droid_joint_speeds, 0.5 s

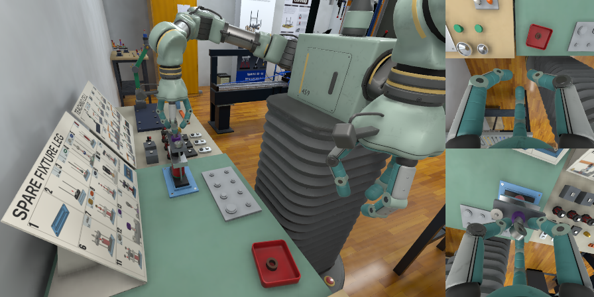R joints 108 28 -108 94 -104 96 -41, 523 -130 216, 0 0 -100, -26 -97 0, 32, tips 0 -24 146, 21 12 146, -21 12 147. L joints 131 73 -112 127 -111 120 -48, 338 356 290, -1 0 -100, 49 -87 0, 29, tips 0 23 146, 20 -11 146, -20 -11 146. Torso joints 360. Base. Camera 630 490 505, -35 -79 -51, -92 38 4

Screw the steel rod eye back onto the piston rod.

[0.08, -0.05, -0.12, -0.04, 0.11, -0.09, -2.15, 0.78, 0.000, 0.000, 0.000, 0.000, 0.000, 0.000, 0.000, 0.000, 0.000, 0.00, 0.00, 0.00, 0.00, 0.00, 0.00, 0.00, 0.79, 0.000, 0.000, 0.000, 0.000, 0.000, 0.000, 0.000, 0.000, 0.000, 0.000, 0.000, 0.000, 0.000]
